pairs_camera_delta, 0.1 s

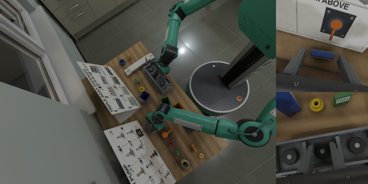R 124 -111 952, -25 54 81, -53 -77 35, 30. L 73 231 893, -29 61 74, -62 -71 34, 64. Camera 958, -17 -31 -94

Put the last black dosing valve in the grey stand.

R: position x=+0 y=+0 z=+0 grip=+10 | L: position x=+0 y=+0 z=+0 grip=-40
